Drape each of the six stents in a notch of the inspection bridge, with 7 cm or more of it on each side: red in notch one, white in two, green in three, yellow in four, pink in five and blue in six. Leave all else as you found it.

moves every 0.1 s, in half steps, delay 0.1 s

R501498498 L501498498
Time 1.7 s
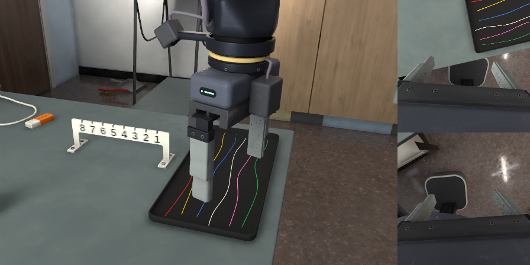C526 R584554395500600500558500581110e653468369 L510563346500600500558500581110e544477281

B502498502
B507491507
B515482514
R501502504 B523473521
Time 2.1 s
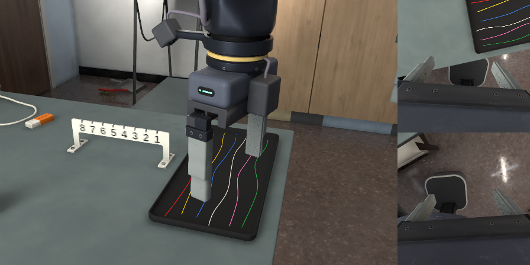C526 R582554396500600500557500582110e652468371 L509563347500600500557500582110e544477282

L501500504 B531464528
B536458533
B541453538
B543450541
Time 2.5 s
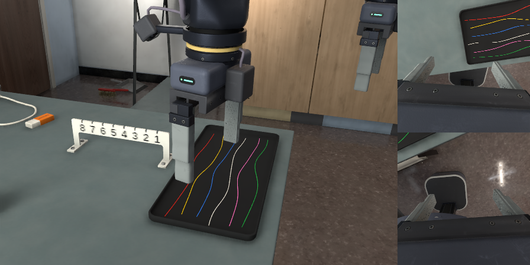C526 R572554413500600500550500587110e644468391 L502563357500600500550500587110e543477294

B545448543
B547447544
B546448541
B542452538
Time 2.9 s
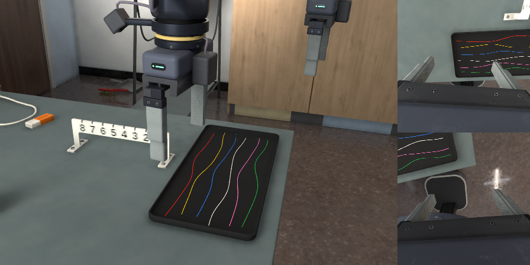C526 R554554433500600500539500592110e629468420 L492564370500600500539500592110e540477311

B538455536
B532463530
B526469525
B518479517
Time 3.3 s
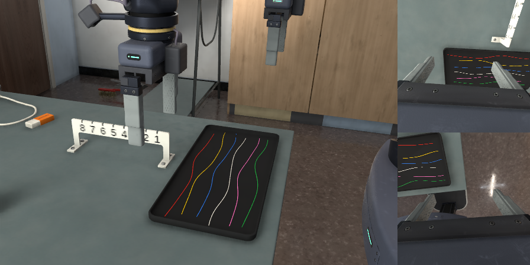C526 R538554448500600500530500595110e613468443 L483563380500600500530500595110e536477326

B510487510
hold
hold
hold
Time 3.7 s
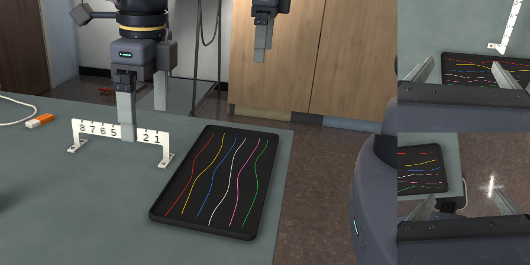C526 R534554452500600500528500596110e608468451 L481563381500600500528500596110e534477331

hold
hold
hold
hold
R500500494500494500460 L505498496500506500460
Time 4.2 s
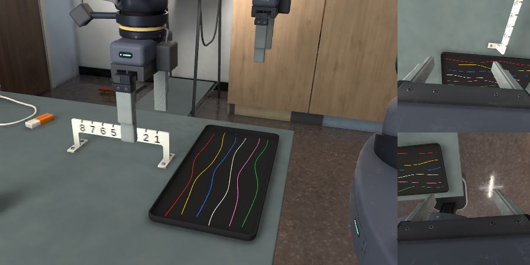C526 R534554452500600500528500596110e608468451 L480564381500600500528500596110e534477331

R497502490500486500460 L509498495500514500460
R493502483500476500460 L513498494500524500460
R490504480500468500500 L517498493500532500500
R489504478500464500500 L519498492500536500460
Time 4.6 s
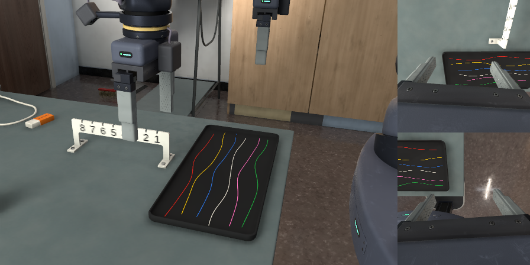C526 R533555450500600500519500598110e607468451 L482563381500600500537500593104e535477330

R489504476500464500465 L520496490500536500472
R486504475501462502500 L520496490500538500500
R486506475501462502500 L521496492500538500500
R489506476500462500500 L521498492500538500500
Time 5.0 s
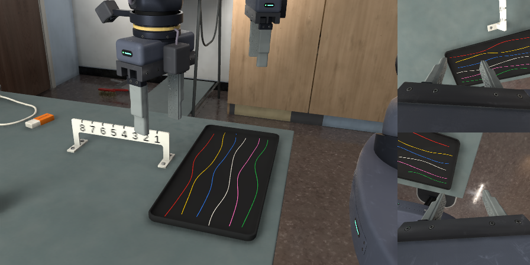C526 R530556445500600500490500599070e603469451 L486563379500600500562500578062e536476327

R489506476500462500500 L520498490500538500500
R489504476500464500500 L520498490500538500500
R487504477500462500460 L520496490500538500460
R487504477500462500460 L521496492500538500460
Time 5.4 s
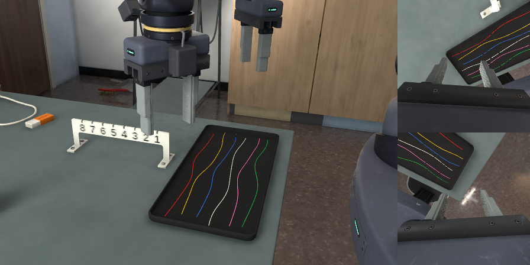C526 R527557440500600500464500593055e600469451 L490563377500600500581500559062e538475323

R487506477500462500464 L521498492500538500460
R489506476500462500500 L521496492500538500500
R489506476501464502500 L518496491500538500461
R489504476501464502500 L519498492500538500500
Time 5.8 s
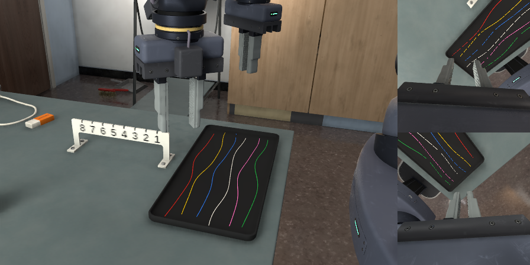C526 R524559436500600500440500580012e595470451 L493562376500600500594500535029e539474320

R489506476500462500500 L521498492500538500500
R489504476500462500500 L521496492500538500500
R489504478500462500500 L520496490500538500500
R489504476500462500500 L520498490500538500500
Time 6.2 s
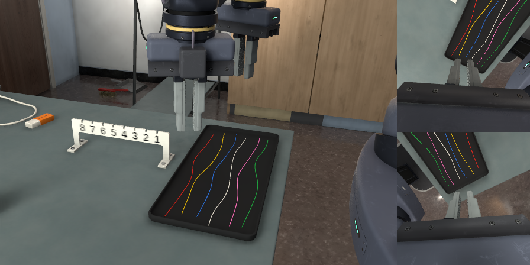C526 R522560431500600500421500562012e591470451 L497562374500600500600500508012e541473317

R487506477500464500500 L521498492500536500500
R487506477498464501500 L519498492500536500500
R489504478498466501500 L519496492500534500500
R494502485500474500500 L515498494500526500500
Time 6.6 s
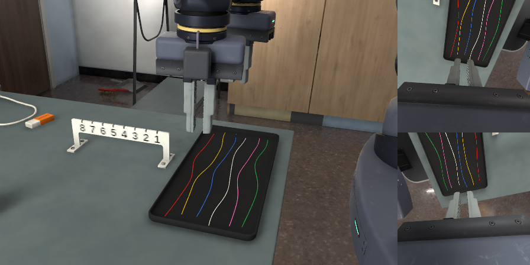C526 R519561426500600500408500539012e587471451 L500562373499600500598501482012e543472314

R497502488501482502500 L512498497500518500500
hold
R501500498500498500500
hold
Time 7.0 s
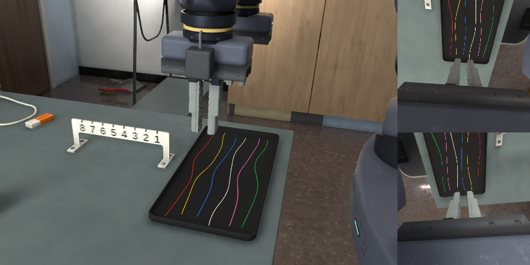C526 R518562424500600500404500529012e585472451 L502562372499600500596501471012e544472313

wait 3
L504498499
R504498499
hold
hold
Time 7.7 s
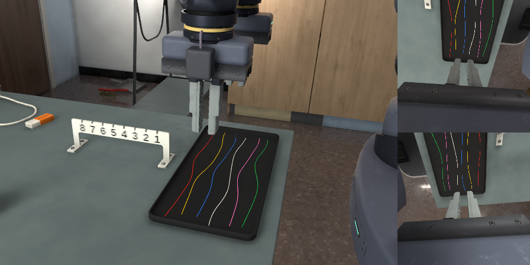C526 R518562424500600500404500529012e585472451 L502561372500600500596500472012e544472313

hold
R493514498500502500494 L496514499500502500500
R483532492500504500500 L486532502
R469556488500506500500 L476556505499504498500
R458570485501508502500 L469570507500506500514
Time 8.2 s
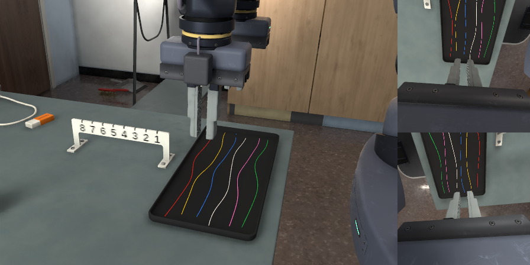C526 R516565424500600500405500530012e582473451 L501565372500600500596500471012e542473314

R456580484501508502500 L464580506500506500500
R458576483500508500500 L466576506501506502500
R467558487500506500500 L476558503
R478540490501506502500 L484540503501504502496
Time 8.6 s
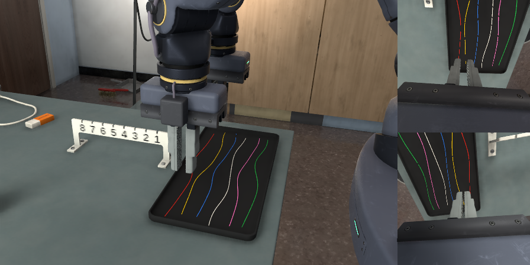C526 R507580421501600500406500535003e567479449 L494580374500600500594499467016e532479320

R490518495 L492518502
R498504499501500502508
hold
hold
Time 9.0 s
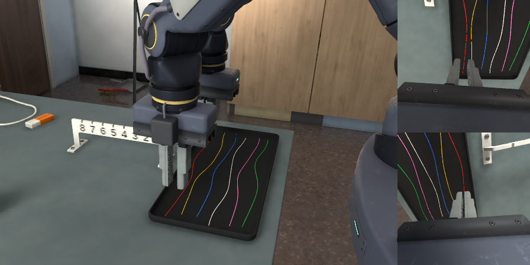C526 R504586420500600501407500537003e562482447 L491586374500600500594500465012e528481322

hold
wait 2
R502500499 L502500499500500500514
R502502499
hold
